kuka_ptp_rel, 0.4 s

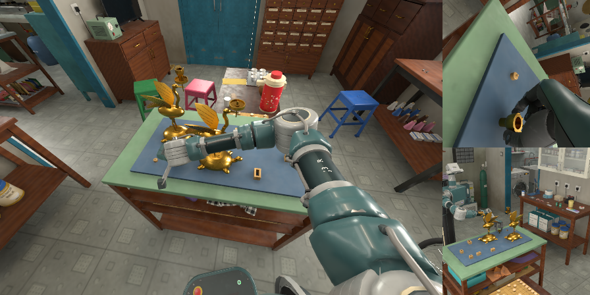R joints 80 17 -103 99 35 -58 38, 555 103 42, 34 -24 -91, 57 82 0, 13, tips 15 26 125, 15 65 126, 6 43 74, -10 40 66, -21 40 60. Torso joints 647. Base. Camera 131 -15 585, 64 -11 -76, -18 -98 0

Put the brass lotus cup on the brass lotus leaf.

PTP_REL {A1 1.44, A2 0.46, A3 0.87, A4 1.39, A5 1.74, A6 -1.15, A7 -0.59}
GRIP(0.0)
SET_thumb({thumb_x 0.9, thumb_y 12.7, thumb_z -3.9})
SET_index({index_x 1.2, index_y -10.5, index_z -3.0})
SET_middle({middle_x 0.3, middle_y 0.0, middle_z -5.8})
SET_ring({ring_x 0.1, ring_y 0.6, ring_z -5.5})
SET_little({little_x 0.5, little_y -0.2, little_z -3.5})
